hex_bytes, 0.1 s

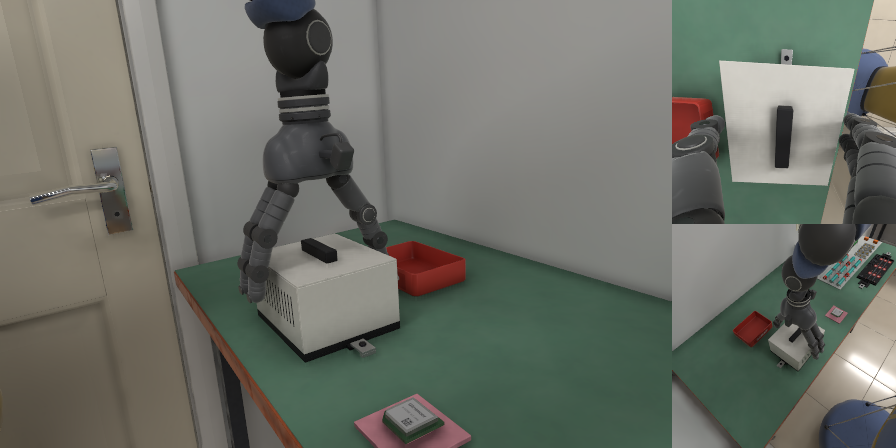R -38 198 561, 0 100 0, -88 0 -48, 152, tips 0 -91 177, 15 89 178, -15 89 178. Camera 277, -2 25 97, 100 8 0

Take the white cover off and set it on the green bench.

8008008008008008001D480081F7FC8007DF7FC8007DF7FC
